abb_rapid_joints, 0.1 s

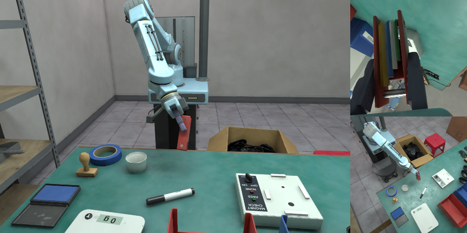R joints 15 55 30 93 -126 -7 32, 720 127 132, 52 44 -73, -83 4 -56, 35. Torso joints 519. Base. Camera 1418 179 459, -92 -11 -37, -11 99 -2
MoveAbsJ [14.7,54.5,29.9,92.8,-126.4,-6.5,31.9], vmax, fine, tool0;
g_MoveTo 35.1;
Set_torso [519.1];
Set_base [0.0,0.0,0.0];

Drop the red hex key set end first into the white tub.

MoveAbsJ [14.5,53.2,22.7,90.4,-126.9,-18.0,47.2], vmax, fine, tool0;
g_MoveTo 1.0;
